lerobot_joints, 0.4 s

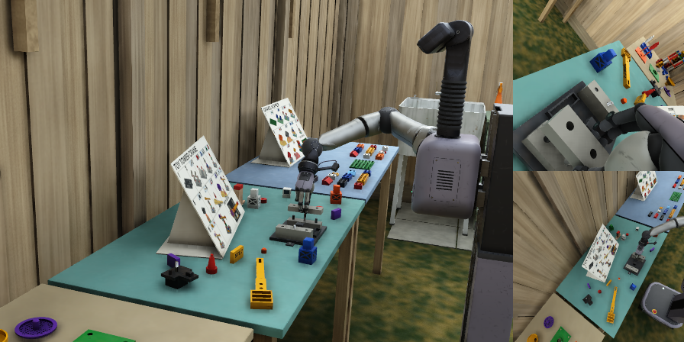R joints 109 55 58 102 -48 -50 -64, 458 -109 71, 0 0 -100, 1 100 0, 27, tips 12 18 104, 20 58 105, 5 58 106, -9 36 47. Torso joints 659. Base. Camera 70 1680 651, 29 -93 -25, -95 -31 4
{"j1.pos": 109.1, "j2.pos": 55.0, "j3.pos": 57.6, "j4.pos": 102.5, "j5.pos": -48.3, "j6.pos": -49.6, "j7.pos": -63.6, "grip.pos": 33, "thumb_x.pos": 12.1, "thumb_y.pos": 18.3, "thumb_z.pos": 104.3, "index_x.pos": 19.9, "index_y.pos": 57.7, "index_z.pos": 105.2, "middle_x.pos": 4.7, "middle_y.pos": 57.5, "middle_z.pos": 105.7, "ring_x.pos": -8.6, "ring_y.pos": 36.3, "ring_z.pos": 46.7, "t1.pos": 658.8, "forward.pos": 0.0, "left.pos": 0.0, "turn_left.pos": 0.0}

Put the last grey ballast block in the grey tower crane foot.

{"j1.pos": 107.6, "j2.pos": 55.5, "j3.pos": 56.9, "j4.pos": 103.1, "j5.pos": -49.3, "j6.pos": -46.5, "j7.pos": -64.5, "grip.pos": 15, "thumb_x.pos": 13.4, "thumb_y.pos": 37.0, "thumb_z.pos": 99.4, "index_x.pos": 18.8, "index_y.pos": 48.2, "index_z.pos": 102.3, "middle_x.pos": 4.5, "middle_y.pos": 47.4, "middle_z.pos": 102.2, "ring_x.pos": -8.6, "ring_y.pos": 35.8, "ring_z.pos": 47.1, "t1.pos": 658.8, "forward.pos": 0.1, "left.pos": -0.2, "turn_left.pos": 0.0}
